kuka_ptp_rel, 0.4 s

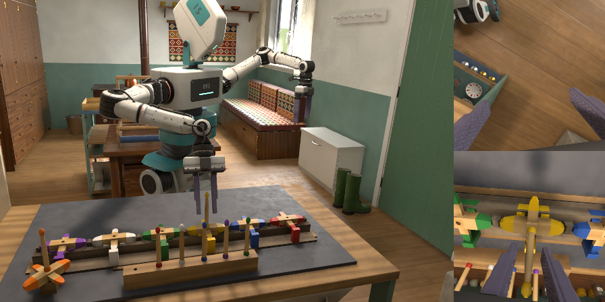R joints 94 68 -106 101 59 -72 84, 534 -469 127, 36 -34 -87, 69 73 1, 38. L joints -30 122 28 95 117 -82 19, 440 419 259, 0 0 -100, 0 100 0, 128. Torso joints 368. Base. Camera 1126 -1214 630, -55 78 -31, 81 58 3

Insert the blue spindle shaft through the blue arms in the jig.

R: PTP_REL {A1 -0.58, A2 -2.05, A3 0.96, A4 -7.78, A5 2.18, A6 2.56, A7 -5.46}
